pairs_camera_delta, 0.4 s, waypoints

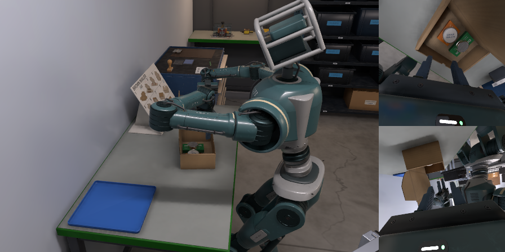R 100 -134 1686, 1 77 -64, 100 0 1, 40. L 68 30 1415, 3 74 67, -46 -59 67, 47. Base. Camera 863, -1 -88 -48

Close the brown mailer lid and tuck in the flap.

R: position x=+0 y=+0 z=+0 | L: position x=+0 y=+0 z=+1 rotation rx=+0.0 ry=+0.0 rz=+0.0 | base forward=-2 left=-10 turn_left=+1.3
